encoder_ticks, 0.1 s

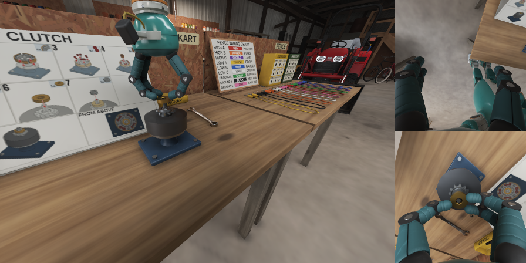R joints 87 70 -70 111 94 -88 29, 437 -227 127, 0 -1 -100, 86 51 -1, 22, tips 0 -23 129, 12 17 131, -12 15 130. L joints 131 79 -88 76 -64 115 -62, 445 355 426, 0 0 -100, 0 -100 0, 126, tips 0 75 145, 12 -74 147, -12 -74 147. Torso joints 475. Base. Head -46 30. Camera 171 -65 213, 60 -62 -50, -72 -70 0
3034,2842,1254,3306,3122,1049,2380,22,0,-23,129,12,17,131,-12,15,130,3534,2952,1047,2918,1317,3351,1346,126,0,75,145,12,-74,147,-12,-74,147,475,0,0,2048,1526,2386

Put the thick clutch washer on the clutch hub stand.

3025,2836,1250,3306,3112,1057,2383,7,0,-17,127,12,14,129,-12,12,129,3533,2952,1047,2917,1317,3351,1345,126,0,75,145,12,-74,147,-12,-74,147,475,0,0,2048,1526,2386
